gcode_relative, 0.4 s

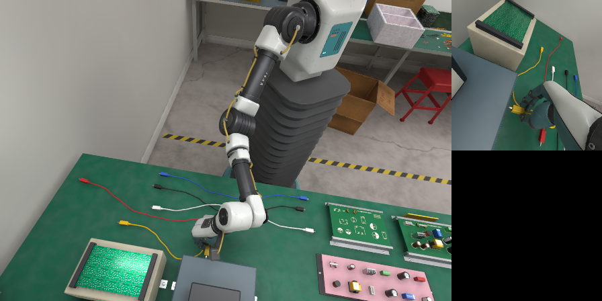R 380 -586 70, 24 8 -97, -70 -67 -23, 8, tips 14 34 126, 24 58 126, 7 58 125, -10 41 64, -22 39 58. Base. Camera 588 -691 870, -53 33 -78, 44 90 8

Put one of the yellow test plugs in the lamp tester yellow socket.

G91 G1 X9.7 Y-4.9 Z0.5 A0.3 B0.4 C-2.3 S0.0
